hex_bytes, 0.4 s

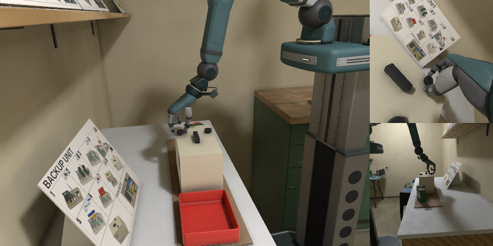R -36 400 1008, -1 100 2, -96 0 -27, 14, tips 10 27 125, 19 68 125, 6 43 70. Camera 587, -2 35 94, 100 5 0

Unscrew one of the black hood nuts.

801800800800800800FFF7EA8E77D381C7147D1800800800
